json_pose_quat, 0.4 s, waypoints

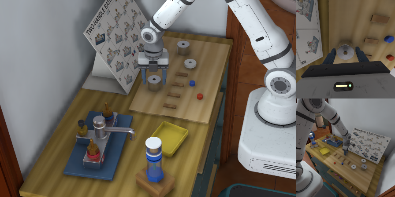R 531 -86 44, 0 0 -100, -97 -22 0, 64. Camera 106 1329 1230, 23 -72 -65, -96 -28 -3
{"arm": {"position": [0.531, -0.086, 0.044], "rotation": [0.001, -0.782, 0.624, 0.000], "gripper": 0.064}}

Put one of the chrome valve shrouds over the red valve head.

{"arm": {"position": [0.530, -0.086, 0.039], "rotation": [0.002, -0.781, 0.624, -0.001]}}
